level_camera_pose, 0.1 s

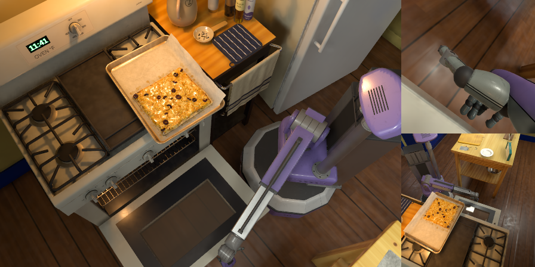R 135 1869 156, -32 86 40, 54 51 -67, 0, tips 103 63 61, 20 40 113, 5 41 111, -13 61 121, -26 41 101. Camera 2111, 0 91 42, 100 0 0
R534967289468586540554551433000t500500500i500500500m500500500r500500500l500500500

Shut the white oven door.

R531966292464582545551557436000
